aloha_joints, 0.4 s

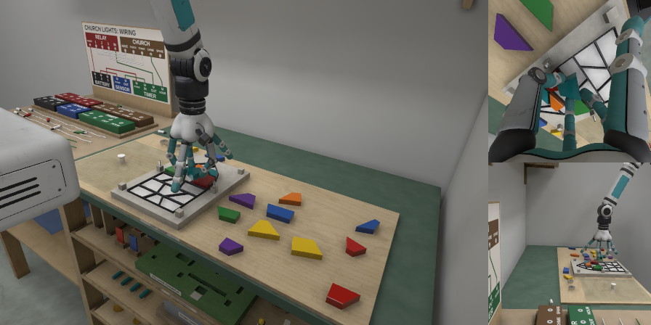R joints -6 36 118 -1 26 -87, 509 44 85, 0 -1 -100, -5 100 -1, 36, tips 0 -25 146, 104 -34 137, 16 21 146, -15 21 147, -105 -34 136. Torso joints 812. Base. Camera 20 -423 438, 75 49 -44, 57 -82 5
[-0.099, 0.620, 2.067, -0.012, 0.452, -1.511, 0.23, 0.000, -0.025, 0.146, 0.104, -0.034, 0.137, 0.016, 0.021, 0.146, -0.015, 0.021, 0.147, -0.105, -0.034, 0.136, 0.812, 0.000, 0.000, 0.000]

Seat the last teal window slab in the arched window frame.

[-0.228, 0.653, 2.069, -0.011, 0.420, -1.783, 0.21, 0.000, -0.024, 0.146, 0.108, -0.035, 0.133, 0.014, 0.021, 0.146, -0.014, 0.020, 0.146, -0.105, -0.034, 0.136, 0.812, 0.000, 0.000, 0.000]
